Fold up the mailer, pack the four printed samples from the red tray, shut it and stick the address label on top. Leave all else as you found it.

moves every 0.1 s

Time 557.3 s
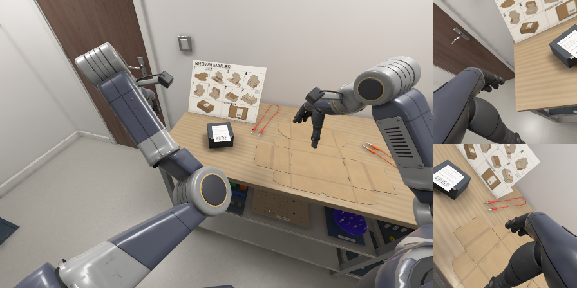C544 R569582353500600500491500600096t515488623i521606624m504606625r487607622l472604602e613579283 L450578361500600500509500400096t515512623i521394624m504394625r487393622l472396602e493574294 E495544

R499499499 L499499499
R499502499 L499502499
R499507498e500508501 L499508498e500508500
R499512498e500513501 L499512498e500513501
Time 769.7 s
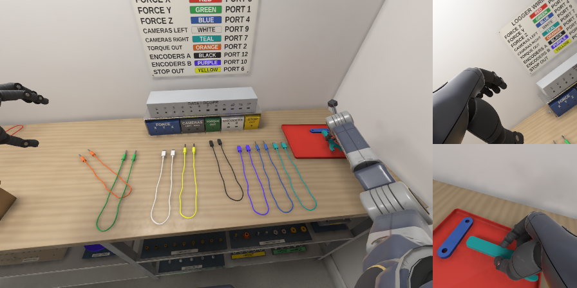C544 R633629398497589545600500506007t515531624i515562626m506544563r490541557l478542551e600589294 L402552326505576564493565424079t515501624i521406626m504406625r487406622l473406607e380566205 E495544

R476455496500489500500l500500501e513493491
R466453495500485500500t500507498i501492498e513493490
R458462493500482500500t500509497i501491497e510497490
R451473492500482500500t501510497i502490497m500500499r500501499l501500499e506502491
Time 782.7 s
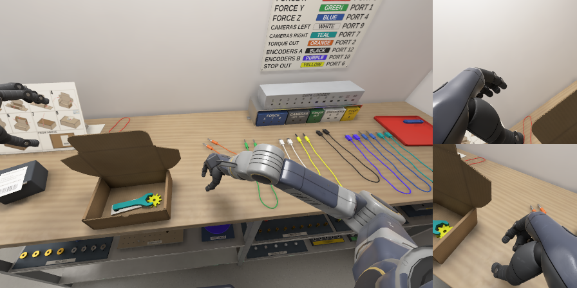C544 R493611327457589487472500596023t515520624i515573626m507544574r490541566l478539559e593599294 L402552326506576564493565424079t515501624i521406626m504406625r487406622l473406607e380565205 E495544

R524484504t500508500i500490500
R547470510t500512500i500487500
R556468514502502499500t500512500i500487500e533483480
R555473518503503498500t500504500e529483480
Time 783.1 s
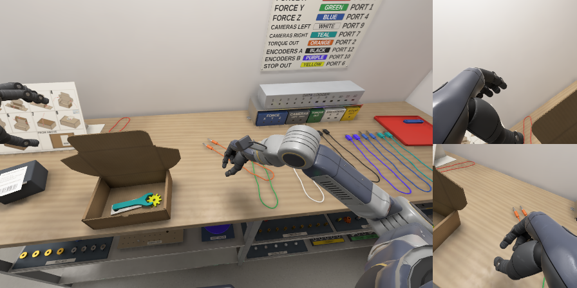C544 R508601331457590489474499596007t515531624i515562626m507544574r490541566l478539559e603595288 L402552326506576564493565424079t515501624i521406626m504406625r487406622l473406607e380565205 E495544

R553480524504505497500t500503500e521487481
R552486529505507495500i500497499e517491482
R552492533506509494500t500506498i501493497m500500499r500500499l501500499e514493484
R552495536507510494500t500501499i500499499m499500501r500500501l501500500e511494486
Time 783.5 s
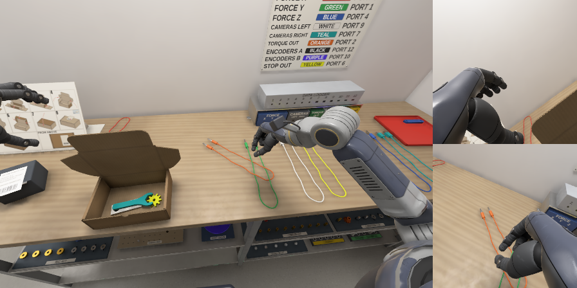C544 R535595347463593502485492599000t515535624i516554624m507544573r490541565l479539559e611590280 L402552326506576564493565424079t515501624i521406626m504406625r487406622l473406607e380565206 E495544

R552496537508511493500t500501500i500502500e509495488
R551496537509511493500m500500501e507496491
R551497536509511493500e505497493
R551497536508511493500e504496496
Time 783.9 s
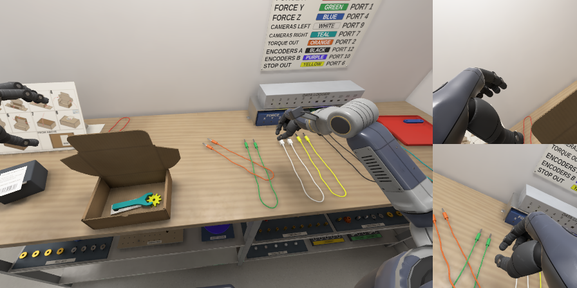C544 R558593364475595519500481598001t515535624i516558625m506544575r490541566l479539559e614588275 L402552326506576564493565424079t515501624i521406626m504406625r487406622l473406607e380565206 E495544

R550497537508511493500e502496499
R550497537509511493500e501497501
R550497537509511493500e500497503
R550497537508511493500e499496506
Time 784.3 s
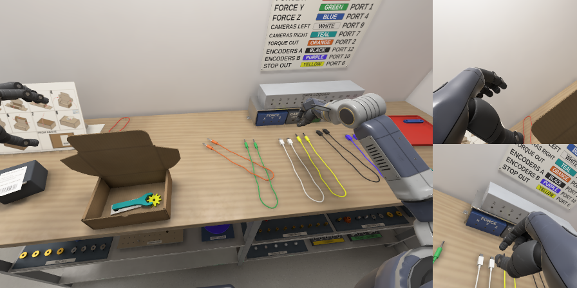C544 R581592382489594533513469594001t515535624i516558625m506544575r490541566l479539559e615586275 L402552326506576564493565424079t515501624i521406626m504406625r487406622l473406607e379565205 E495544

R550496538509511494500e497496509
R550497538509511493500e496497511
R549497537509511493500e494496515
R549497538509511493500e492496517
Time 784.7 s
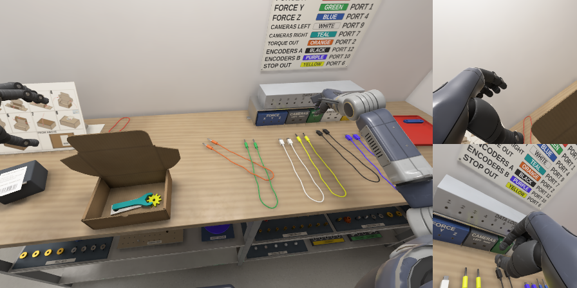C544 R604591399504589545524456586001t515535624i516558625m506544575r490541566l479539559e614584280 L402552326505576564493565424079t515501624i521406626m504406625r487406622l473406607e379565205 E495544

R549497538509511493500e490494521
R549497538509511493500e488492524
R549497538509511493500e484489528
R545497535509510494500e481488530
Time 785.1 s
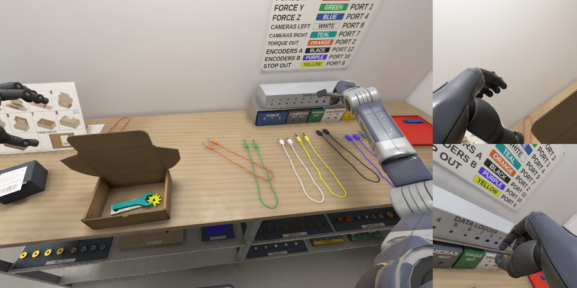C544 R624590414519583552531445577001t515535624i516558625m506544575r490541566l479539559e609580290 L402552326505576564493565424079t515501624i521406626m504406625r487406622l473406607e379565205 E495544

R526498521506507496500
R507499507
hold
hold
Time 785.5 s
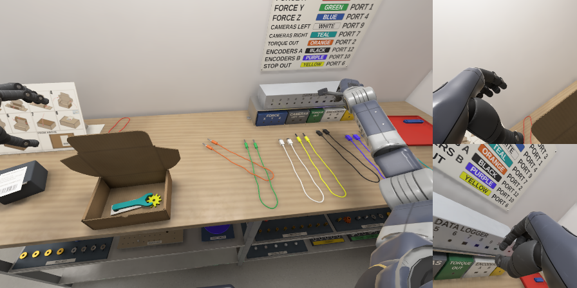C544 R631589420525580554534440573001t515535624i516558625m506544575r490541566l479539559e605578295 L402552326505576564493565424079t515501624i521406626m504406625r487406622l473406607e380566205 E495544

hold
hold
R499500500
R498500500
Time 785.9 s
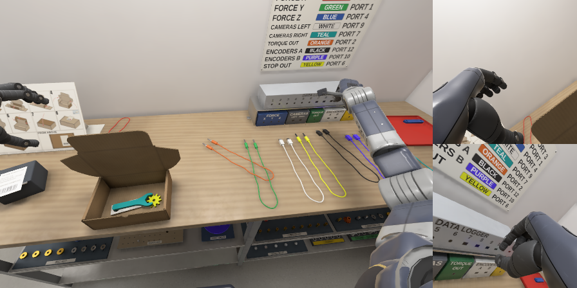C544 R631590420525580555534440572001t515535624i516558625m506544575r490541566l479539559e605578295 L402552326506576564493565424079t515501624i521406626m504406625r487406622l473406607e380566205 E495544

R498499499
hold
hold
hold
B500499500
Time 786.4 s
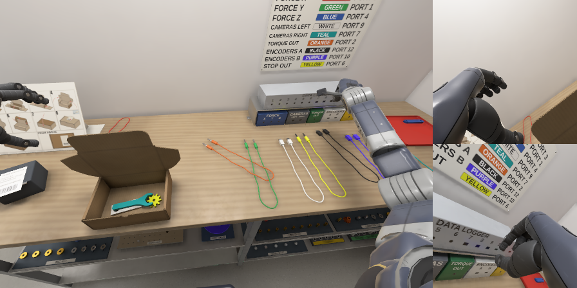C544 R630590420525580555534440572001t515535624i516558625m506544575r490541566l479539559e605578296 L402552326505576564493565424079t515501624i521406626m504406625r487406622l473406607e380566205 E495544

B500495500
B501488500
B501481500
B502474500
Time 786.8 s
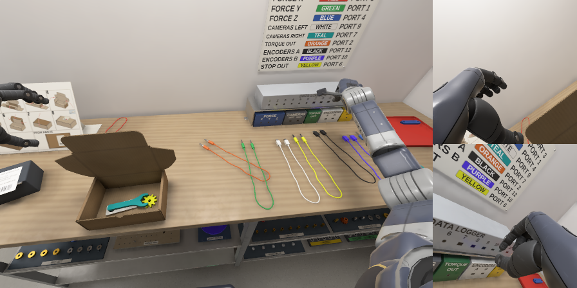C544 R631589420526580555534440572001t515535624i516558625m506544575r490541566l479539559e606578296 L402553326506576564494565424079t515501624i521406626m504406625r487406622l473406607e381566205 E495544

B502467500
B502461500
B502456499
B503451499
